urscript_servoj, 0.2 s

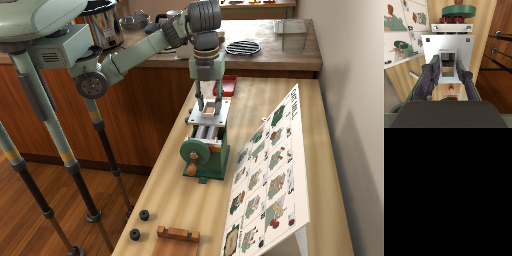R joints -22 110 70 88 -111 -110 24, 678 -214 199, 0 0 -100, -99 12 0, 35. Torso joints 619. Base. Camera 751 -908 645, -15 79 -60, 99 12 -9
servoj([-0.3906, 1.9203, 1.2162, 1.5367, -1.9292, -1.9154, 0.4227])
rq_move(180)
set_torso([0.619])
set_base([0.000, 0.000, 0.0000])

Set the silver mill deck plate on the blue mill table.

servoj([-0.4852, 1.9107, 1.2108, 1.5019, -1.9063, -1.9348, 0.5524])
rq_move(206)
set_base([0.000, 0.000, 0.0001])
